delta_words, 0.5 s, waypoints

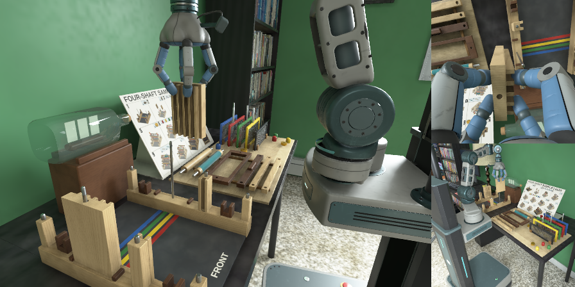R -69 72 595, 0 100 1, -98 0 -20, 39, tips 0 -29 155, 29 0 156, 0 30 156, -27 0 155. Base. Camera 388, 1 33 94, 100 -2 0

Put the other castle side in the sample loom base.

R left 37 up 11 near 45 tipnear 1 ccw 10 close 15t500530484i454501466m501453465r544501469 B500500500
